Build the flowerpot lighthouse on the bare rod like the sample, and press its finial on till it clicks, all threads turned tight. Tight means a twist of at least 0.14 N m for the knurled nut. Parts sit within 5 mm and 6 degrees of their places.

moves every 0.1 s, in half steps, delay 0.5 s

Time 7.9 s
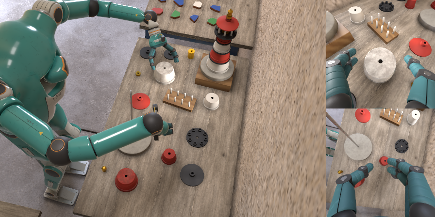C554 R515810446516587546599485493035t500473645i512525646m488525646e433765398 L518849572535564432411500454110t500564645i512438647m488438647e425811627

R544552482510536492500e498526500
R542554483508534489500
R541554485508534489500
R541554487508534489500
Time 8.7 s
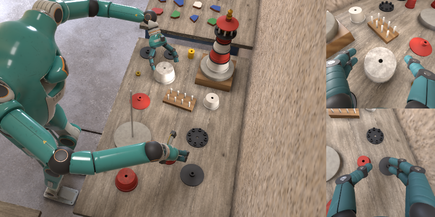C554 R533831437548577542581480445036t500472645i512526647m488526647e432779398 L518849572535564432411500455110t500564645i512438647m488438647e425812627

R533562496502534488500
R525556498502524490500e514522533
R516548499501516492500e511520530
R508526499
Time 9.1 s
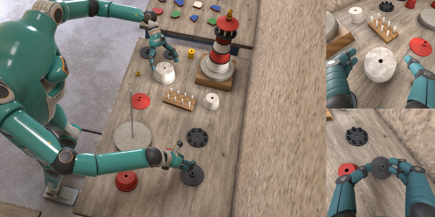C554 R543844434563571531563478425036t500472645i512526647m488526647e434787403 L518849572535564432411500455110t500564645i512438647m488438647e425811627

R502510500
hold
hold
L498528500t500493500i500504500m500504500
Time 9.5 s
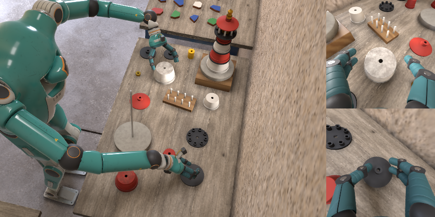C554 R549856434573566520545476414037t500472645i512526647m488526647e436793410 L518849572535564432411500455110t500564645i512438647m488438647e425812627

L498552500t500485500i500512500m500512500
L498550502i500512500m500512500
L500534500t500492500i500512500m500512500
L500522500t500503500i500505500m500499500
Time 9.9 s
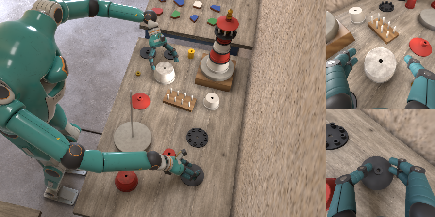C554 R549857434573565519544475414037t500472645i512526647m488526647e436794411 L518849572535564432411500455110t500564645i512438647m488438647e425811627

Lt500508500i500501500
L498510500t500500501i500503500m500505500
Lt500492501i500508500m500510500
Lt500486501i500512500m500513500
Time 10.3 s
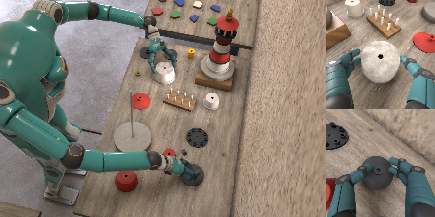C554 R549857434573565519544475414037t500472645i512526647m488526647e436793411 L518858572535564431411500455089t500553645i512449647m488446646e424815625

hold
Lt500484500i500513500m500515500
L500498500
L500490500
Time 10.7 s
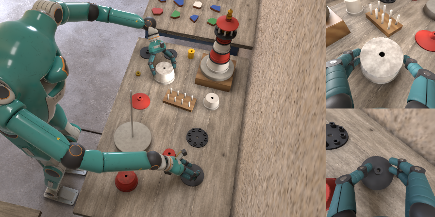C554 R549857434573566519544475414037t500472645i512526647m488526647e436793411 L518860572535564432411500455091t500557646i512451646m488447646e424816624

L500478500
L502458500
L500446498e504482511
L503434486e508480510
L505426474500502500500
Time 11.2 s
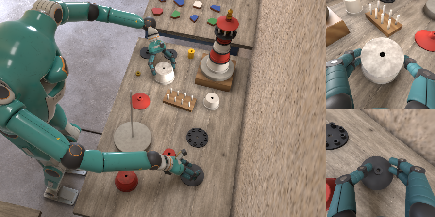C554 R549857434573566519544475414037t500472645i512526647m488526647e436793411 L518860572535564432411500455089t500557645i512452647m488449646e424816625

L505420460500504500500
L503416448
L503414442498504500500
L501416441
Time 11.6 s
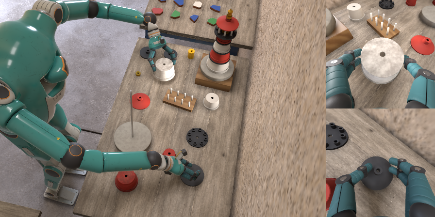C554 R549857434573565519544475414037t500472645i512526647m488526647e436793411 L518849571535564432411500454089t500557645i512452647m488449646e424812627

L499416439500504502500
L496418434500504502500
L494420434500504500500
L492422433500504500500
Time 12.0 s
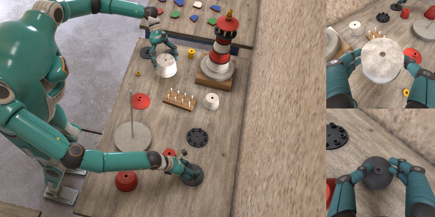C554 R549857434573565519544475414037t500472645i512526647m488526647e436793411 L519831560533564431410500457089t500557645i512452647m488449646e430805628

L490422433498504500500
L486424430498504500500e545478467
L482426430500504500500e547478464
L482426430500504500500
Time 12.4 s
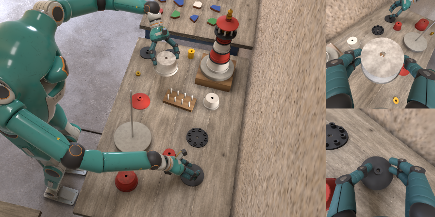C554 R549857434573566519544475414037t500472645i512526647m488526647e436793411 L518813546531564430409499459089t500557645i512452647m488449646e439798625

L478430429498504500500
L477428427498504500500
L473434426500504500500
L469436425500504500500
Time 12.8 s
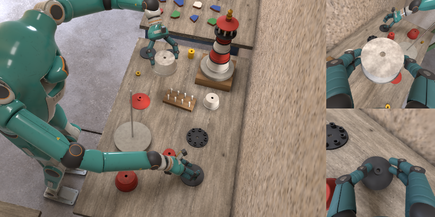C554 R549857434573565519544475414037t500472645i512526647m488526647e436793411 L516796531529564429408499462089t500557645i512452647m488449646e449793618

L465438426
L461440424498504500500
L457446423
L455452425500504500500
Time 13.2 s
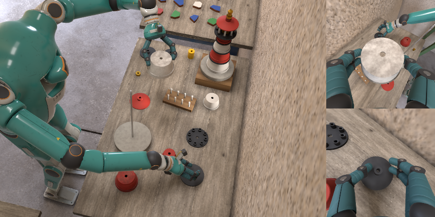C554 R549857434573565519544475414037t500472645i512526647m488526647e437793411 L510781515527564428406499465089t500557645i512452647m488449646e460785609

L447456425500504500500
L443464424500504500500
L440480428500504500500
L442496437500504500500e514492444
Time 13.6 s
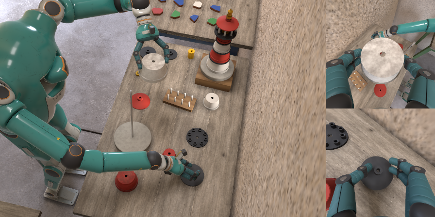C554 R549857434573566519544475414037t500472645i512526647m488526647e436793411 L502769498525564427406499467089t500557645i512452647m488449646e468778597

L455514457
L472524475498502500500
L488518490
hold
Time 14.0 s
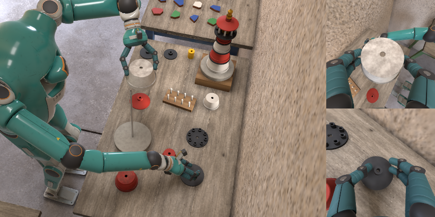C554 R549857434573566519544475414037t500472645i512526647m488526647e436793411 L490761482523564427405500470089t500557645i512452647m488449646e473770584

hold
hold
L506504503
L508510503500500498500
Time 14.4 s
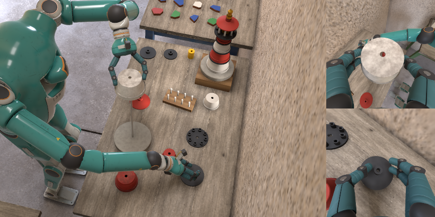C554 R549857434573566519544475414037t500472645i512526647m488526647e436794411 L483765475522564426404499471089t500557645i512452647m488449646e474773578

L506512503
L502512502
L500518500
L498528500
L498540500
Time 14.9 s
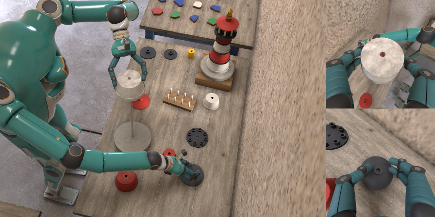C554 R549857434573565519544475414037t500472645i512526647m488526647e436793411 L483766475522564426404500471089t500557645i512452647m488449646e474773579

L500548500
L500566502
L500584502
L500594500
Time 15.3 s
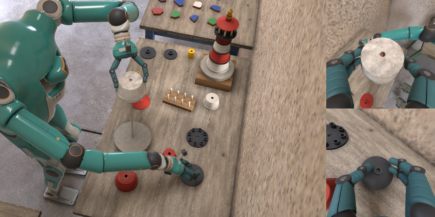C554 R549857434573565519544475414037t500472645i512526647m488526647e436793411 L484770475522564426404500471089t500557645i512452647m488449646e474776580

L500594500
L498594500
L498592502
L500592502
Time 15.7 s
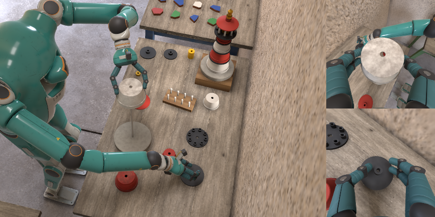C554 R549857434573566519544475414037t500472645i512526647m488526647e436793411 L484785475522564426404500471089t500557645i512452647m488449646e471786584

L500594500
L500594500
L498592500
L500592502
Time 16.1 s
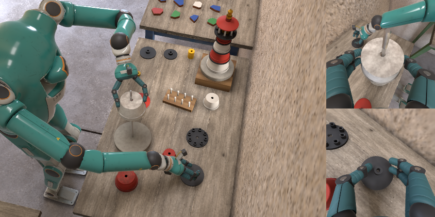C554 R549857434573566519544475414037t500472645i512526647m488526647e436793411 L483803475522563426404500471089t500557645i512452647m488449646e466798588

L500592502e464550506
L500594502
L498590500
L500562500
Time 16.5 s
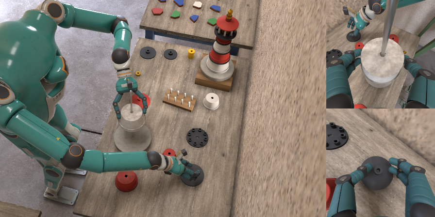C554 R549857434573566519544475414037t500472645i512526647m488526647e436793411 L484824475522563426404500471089t500557645i512452647m488449646e459809590

L498536500
L500514500
L500508502
hold
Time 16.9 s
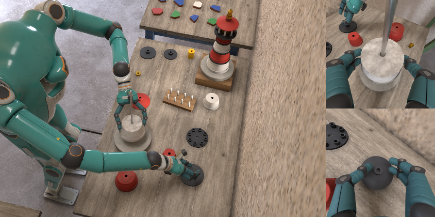C554 R549857434573566519544475414037t500472645i512526647m488526647e437793411 L483845475522563426404500471089t500557645i512452647m488449646e452819591

hold
hold
R500518502t500508500i500491500m500491500 L500500500t500492501i500506500m500507501
R499536504500502502500t500511500i500488500m500488500 L500502500t500501500i500500501m500500501
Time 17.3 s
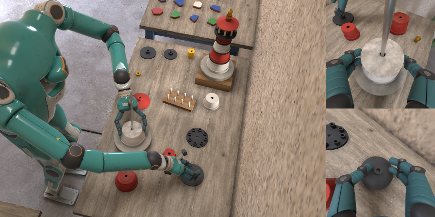C554 R549857434573565519544475414037t500472645i512526647m488526647e437793411 L483852475523563426404501471089t500557645i512452647m488449646e450821591

R500538502t500501500i500498500m500498500 Lt500502500i500498500m500498500
R502524500t500504499i500496499m500496499 Lt500502500i500497500m500497500
R500514500t500502500i500499500m500499500 L497494508t500503500i500496500m500496500
Rt500505499i500495499m500495499 L495486515t500505500i500492500m500495500
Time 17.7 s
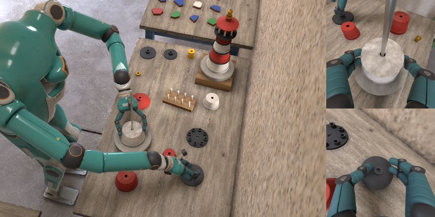C554 R549859434573565519544475414034t500474645i512525647m488525647e437794412 L483852475523563426404501471090t500557645i512452647m488449646e450821591

Rt500507498i500494498m500493498 L493474529t500501500
Rt500504499i500496499m500495499 L489464541t500499500
R502500500t500502500m500496499 L485454550t500497500
R502498500t500502500 L486450554
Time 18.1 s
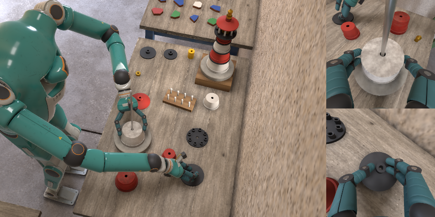C554 R549865434573566518544476413021t500480645i512519646m488519647e437798416 L483852476523563426404500471096t500560645i512449647m488445647e450821592

R500490500t500503499m500495499 L511446551
R500478500i500499500 L537444541t500499500
R500462500t500504499 L561446531
R498450500500498500500 L574452530
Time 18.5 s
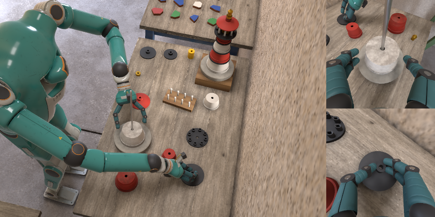C554 R549865434573566518544476413016t500482645i512514645m488517647e437798416 L481845484523563426404500471101t500561645i512443647m488442647e449817600

R496436509502494500500t500504499i500499500m500494498 L577454534
R492428523500492500500i500499500e496452467 L572454542
R483420536500486500500t500505499i500498500e494446464 L561454554
R476416544500482500500m500493498 L551454566
